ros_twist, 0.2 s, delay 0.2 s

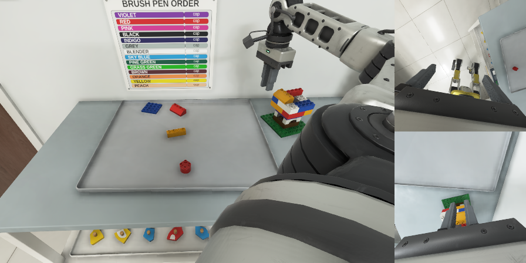R 251 -656 157, -1 0 -100, 82 -58 -1, 19. L 375 153 387, 0 0 -100, 0 -100 0, 110. Base. Head -53 41. Camera 91 -68 445, 46 -61 -65, -80 -60 0

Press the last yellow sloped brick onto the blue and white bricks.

right_twist: {linear: {x: 0.173, y: 0.205, z: -0.115}, angular: {x: -0.01, y: -0.01, z: -0.08}}
right_gripper: {position: 0.019}
left_twist: {linear: {x: 0.000, y: 0.000, z: 0.000}, angular: {x: 0.00, y: 0.00, z: 0.00}}
left_gripper: {position: 0.110}
cmd_vel: {linear: {x: 0.000, y: 0.000}, angular: {z: 0.00}}
head: {pan: 0.00, tilt: 0.00}
